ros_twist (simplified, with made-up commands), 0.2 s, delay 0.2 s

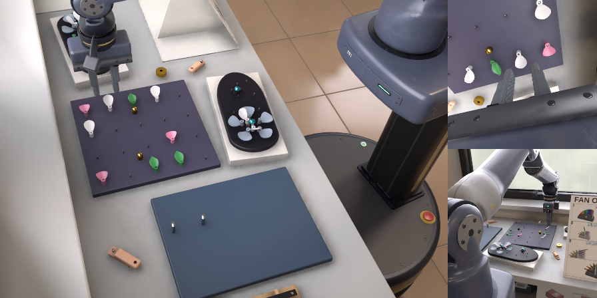R 669 -187 61, 0 -1 -100, 99 -16 0, 28. Base. Camera 863 580 815, -35 -53 -77, -88 47 7

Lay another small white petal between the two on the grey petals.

twist: {linear: {x: 0.001, y: 0.002, z: -0.003}, angular: {x: 0.00, y: 0.00, z: 0.00}}
gripper: {position: 0.028}
cmd_vel: {linear: {x: 0.000, y: 0.000}, angular: {z: 0.00}}
